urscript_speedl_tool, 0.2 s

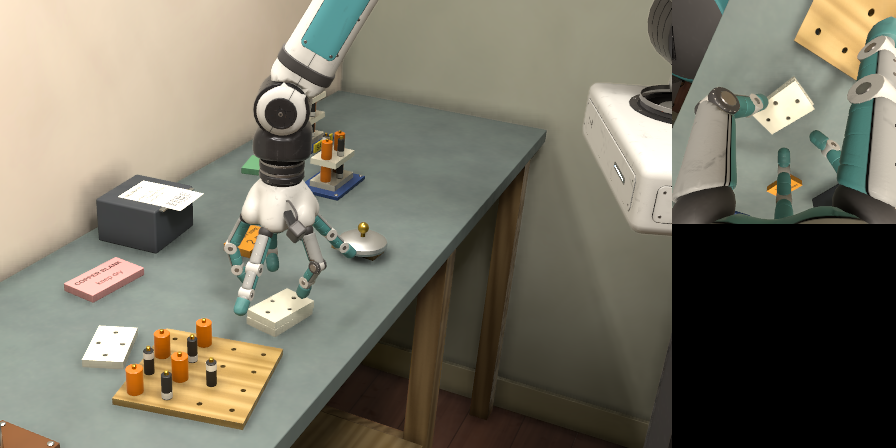R -49 609 1105, 0 100 0, -77 0 64, 71, tips 0 -43 147, 111 -36 131, 25 35 147, -26 35 147, -111 -36 131. Camera 673, 2 43 90, 100 -5 0

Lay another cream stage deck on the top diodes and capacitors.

speedl(in_tool([0.002, -0.010, 0.029, 0.00, 0.00, 0.00]), a=5)
rq_move(141)
set_thumb([0.000, 0.000, 0.000])
set_index([0.000, 0.000, 0.000])
set_middle([0.000, 0.000, 0.000])
set_ring([0.000, 0.000, 0.000])
set_little([0.000, 0.000, 0.000])
